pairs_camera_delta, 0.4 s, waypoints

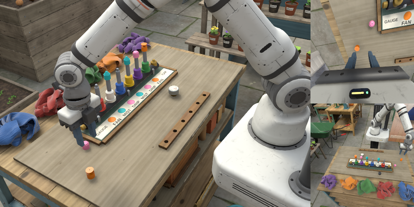R -195 95 890, 4 80 60, 60 -50 62, 37. Base. Camera 752, -4 -80 -61

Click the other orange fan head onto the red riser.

position x=+0 y=+83 z=+23 rotation rx=-0.3 ry=-4.2 rz=-2.9 | base forward=+0 left=+0 turn_left=+0.0
